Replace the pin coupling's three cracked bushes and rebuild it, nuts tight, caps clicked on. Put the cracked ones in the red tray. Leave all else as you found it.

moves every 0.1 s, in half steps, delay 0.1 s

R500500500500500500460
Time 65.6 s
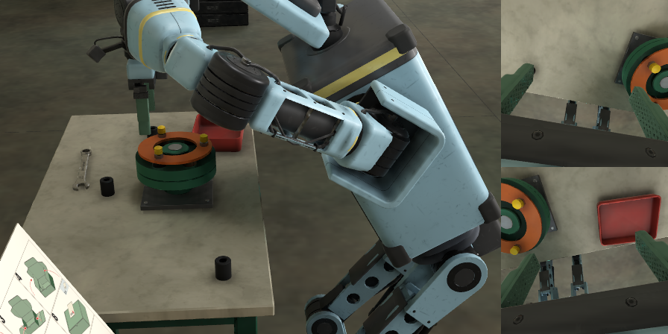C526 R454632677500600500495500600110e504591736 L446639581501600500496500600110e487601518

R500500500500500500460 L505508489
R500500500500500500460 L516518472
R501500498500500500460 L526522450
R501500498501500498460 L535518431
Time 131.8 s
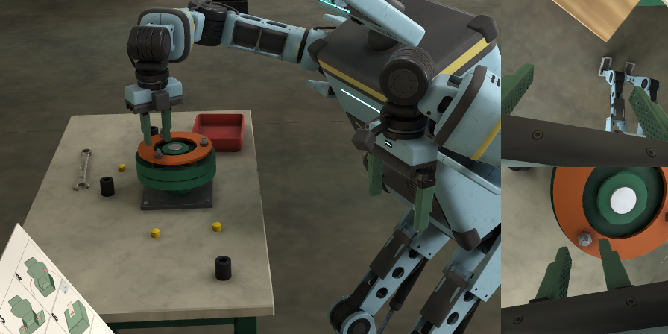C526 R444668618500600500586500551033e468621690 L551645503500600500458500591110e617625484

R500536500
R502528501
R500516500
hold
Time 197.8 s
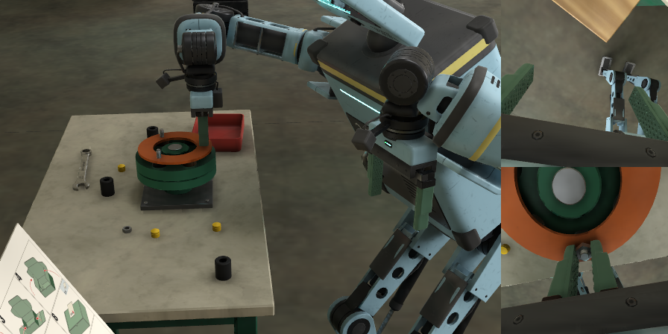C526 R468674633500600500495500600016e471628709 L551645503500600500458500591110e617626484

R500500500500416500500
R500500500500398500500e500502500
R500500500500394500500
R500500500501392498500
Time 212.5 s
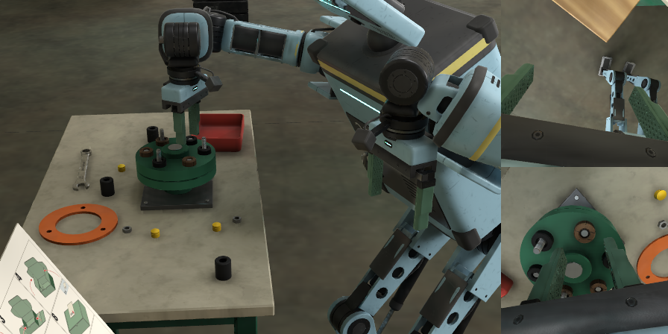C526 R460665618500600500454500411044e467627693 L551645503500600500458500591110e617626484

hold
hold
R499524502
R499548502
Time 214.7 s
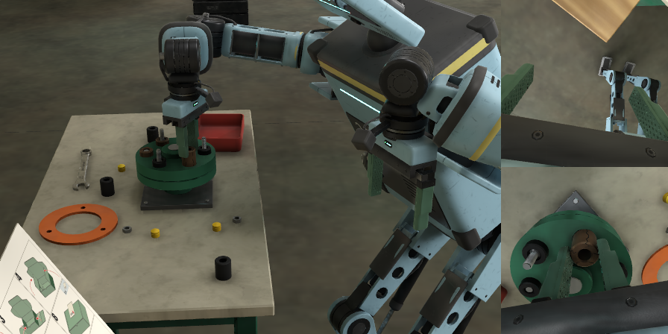C526 R460671618500600500454500411030e467629694 L551645503500600500458500591110e617626484

R509450573500518500500
R511474594500522500500
R512494603500522500500e532502595
R513508605501522498500e540508598
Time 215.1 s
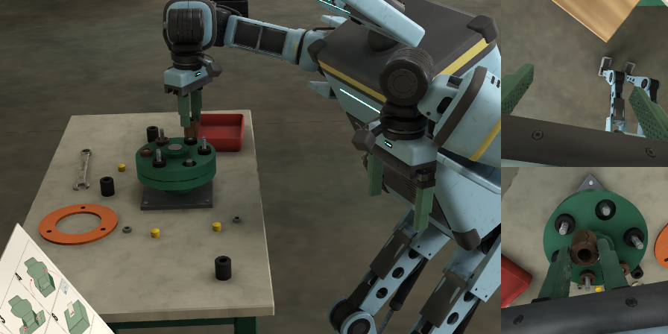C526 R462660632500600499444499417030e470626705 L551645503500600500458500591110e617626484

R514514607501522498500
R513518605501524498500
R511520604500524500500
R512522603501522498500
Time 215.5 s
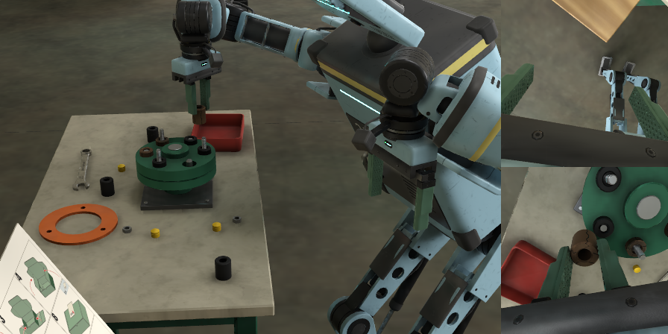C526 R465663654500600499430500428030e480629726 L551645503500600500458500591110e617626484

R512524603503522500500
R512526603502522501500
R512528603500522500500
R513530601500522500500
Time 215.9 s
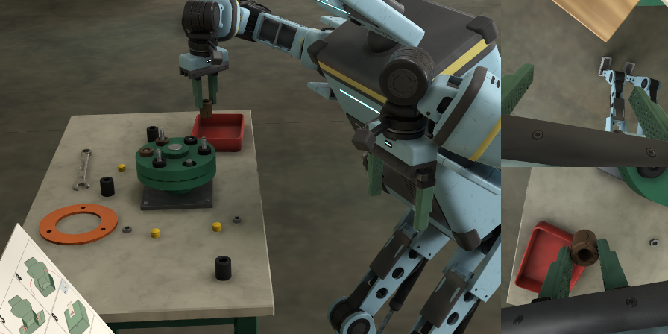C526 R468668676500600500419500441030e496635744 L551645502500600500458500591110e617626484

R513530601501522498500
R512532600501522498500
R511532597500522500500e591520538
R511532590500522500500e584520531
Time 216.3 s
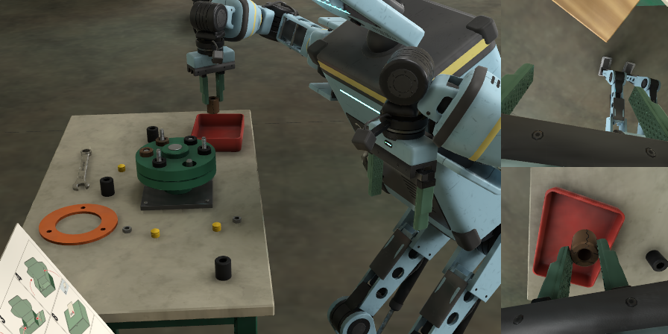C526 R471675698500600500411500455030e517640756 L551645503500600500458500591110e617626484

R510530579502518501500e568516519
R507528562502514501500
R504524545500512500500
R502514524
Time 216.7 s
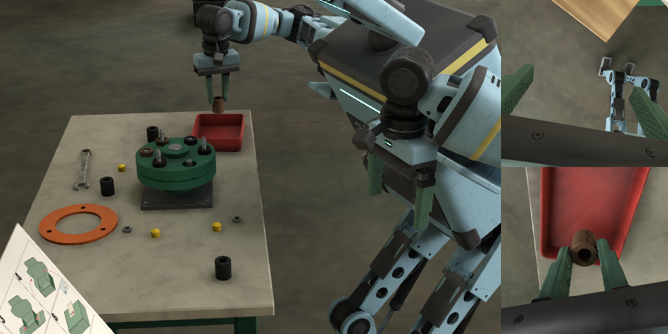C526 R473681715500600500405500468030e532643761 L551645503500600500458500591110e617626484

hold
R500500500
hold
R500504500
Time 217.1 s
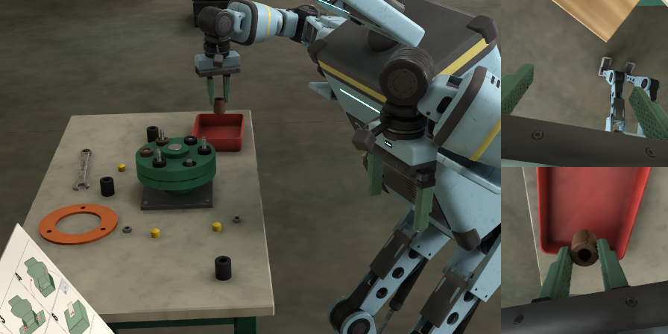C526 R473683718500600500404500470030e535643762 L551645503500600500458500591110e617626484

R498524499
R497544498
R497552498
R498550499
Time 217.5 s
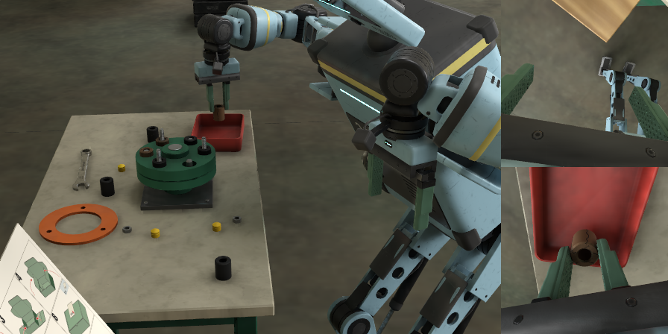C526 R473689718500600500404500470030e535643762 L551645503500600500458500591110e617626484

R500538500
R500526500e500506500
R500512500
R500504500
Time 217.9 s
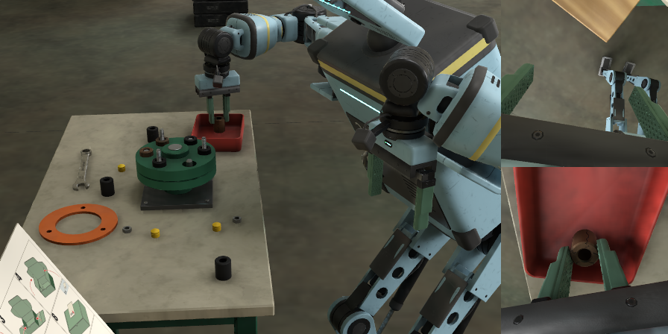C526 R473697718500600500404500470030e536643762 L551645503500600500458500591110e617626484

hold
hold
R500502500500500500511
hold
hold
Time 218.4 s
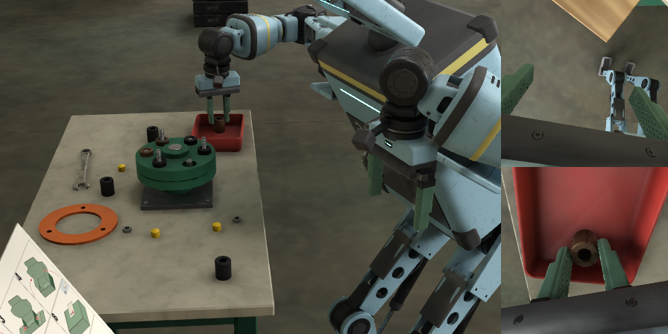C526 R473697718500600500404500470038e536643762 L551645503500600500458500591110e617626484

hold
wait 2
R500472500
R497448493500500500507
R477448466
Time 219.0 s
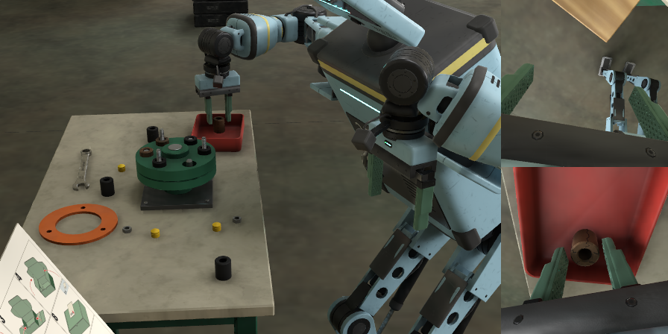C526 R473695718500600500404500470041e536643762 L551645503500600500458500591110e617626484

R456464438
R443480419501500498500
R437490413
R439494411
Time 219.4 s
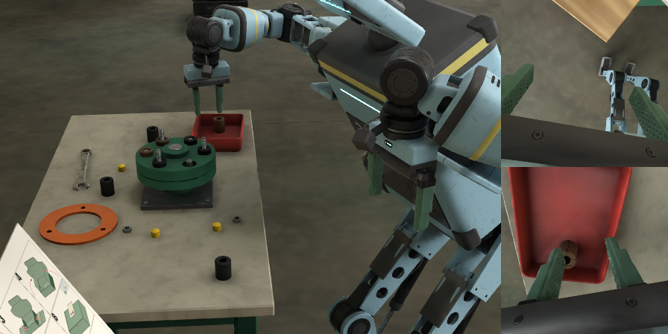C526 R465686707500600500404500470048e521641758 L551645503500600500458500591110e617626484

R439496411
R439498411
R439500411e414490435
R439500411e419484431
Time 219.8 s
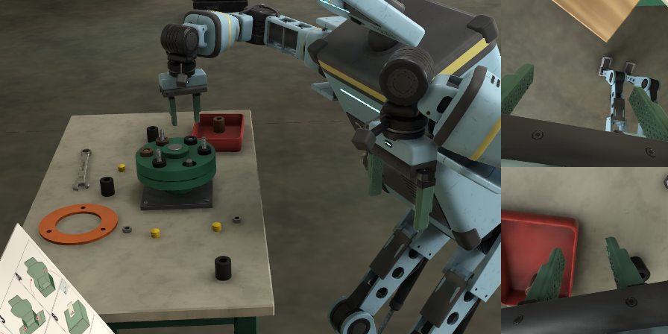C526 R451685688501600500404501470048e499639747 L551645503500600500458500591110e617626484

R437500413
R437500413
R440502412
R440504412
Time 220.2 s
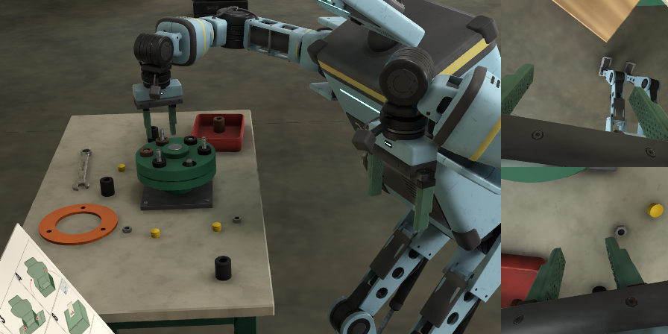C526 R438686669501600500404501471048e483636730 L551645503500600500458500591110e617626484

R439504411
R439504411e456492404
R439504414
R443502422
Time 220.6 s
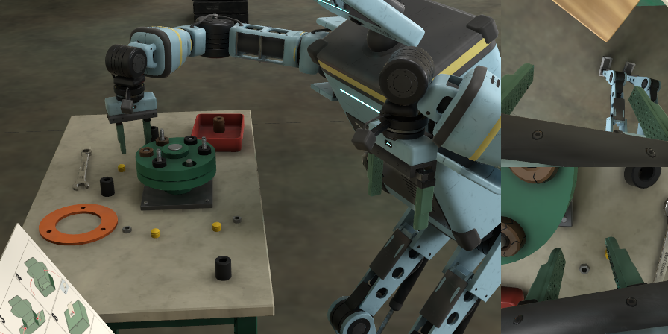C526 R424687650501600500404501470048e471635710 L551645503500600500458500591110e617626484

R452504430
R459502443
R469502458
R482502477
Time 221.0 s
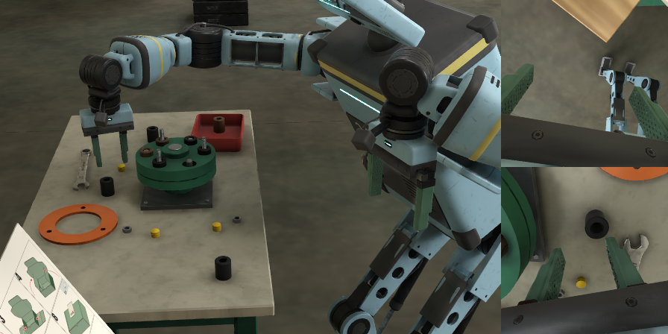C526 R414687635501600500404501470048e466636690 L551645503500600500458500591110e617626484

hold
hold
hold
hold
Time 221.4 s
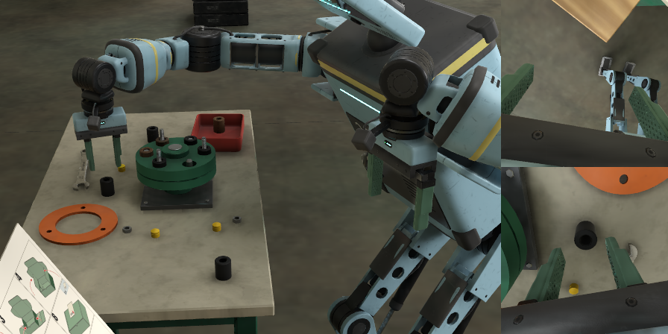C526 R411687632500600500404500470048e465636686 L551645503500600500458500591110e617626484

hold
R499518502
R498536503
R498544503
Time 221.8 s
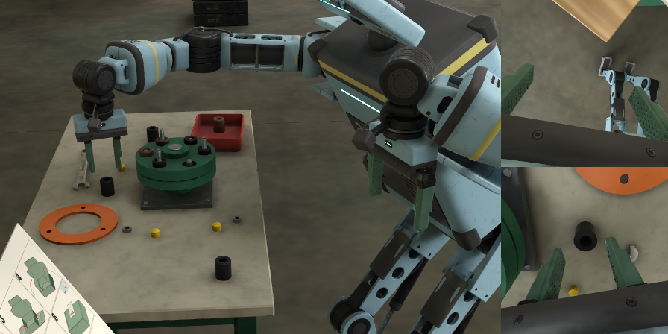C526 R411690632500600500404500470048e465636686 L551645503500600500458500591110e617626484

R499536502
R500530500
R500520500
R500512500
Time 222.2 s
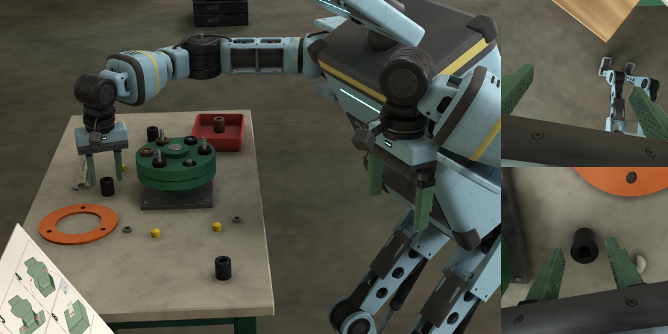C526 R411697632500600500404500471048e465640687 L551645503500600500458500591110e617626484

hold
hold
R501498498500500500475
hold
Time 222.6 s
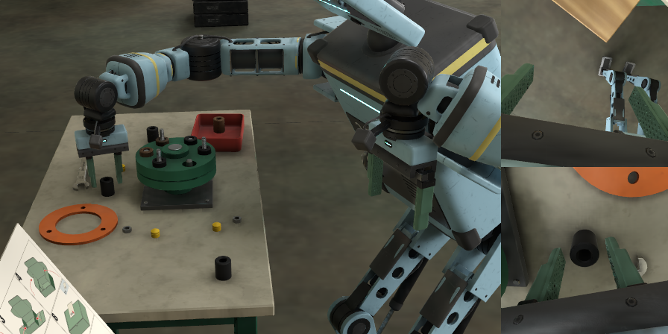C526 R411698632500600500404500471048e465641687 L551645503500600500458500591110e617626484

R500500500
hold
hold
hold
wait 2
